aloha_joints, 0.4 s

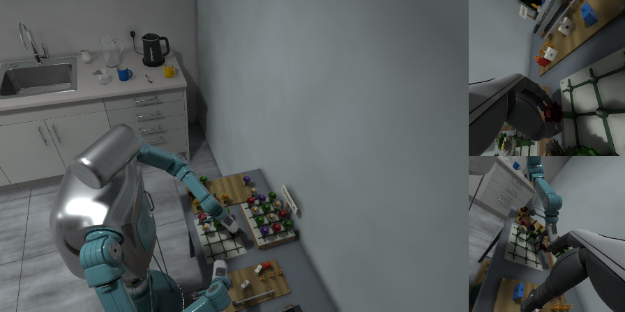R joints 28 49 -29 105 94 -66 -53, 413 -185 192, 5 25 -97, 19 95 26, 96, tips 15 -12 123, 21 106 124, 4 106 125. L joints 42 24 -68 92 13 -59 20, 505 86 67, 23 27 -93, -75 66 0, 35, tips 14 -21 124, 21 -73 125, 3 -70 124. Torso joints 426. Base. Camera 343 -749 1424, 11 70 -70, 99 -9 6
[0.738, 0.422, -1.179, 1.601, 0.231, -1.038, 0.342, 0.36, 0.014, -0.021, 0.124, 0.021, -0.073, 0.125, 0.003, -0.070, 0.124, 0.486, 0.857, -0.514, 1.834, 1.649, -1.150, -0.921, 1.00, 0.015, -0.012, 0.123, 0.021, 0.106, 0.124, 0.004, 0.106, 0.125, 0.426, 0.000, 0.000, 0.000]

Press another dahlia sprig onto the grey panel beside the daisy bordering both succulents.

[0.739, 0.419, -1.178, 1.606, 0.232, -1.047, 0.344, 0.21, 0.014, -0.030, 0.123, 0.021, -0.067, 0.124, 0.003, -0.068, 0.124, 0.484, 0.859, -0.514, 1.836, 1.649, -1.149, -0.922, 1.00, 0.015, -0.012, 0.123, 0.021, 0.106, 0.124, 0.004, 0.106, 0.125, 0.427, 0.000, 0.000, 0.000]
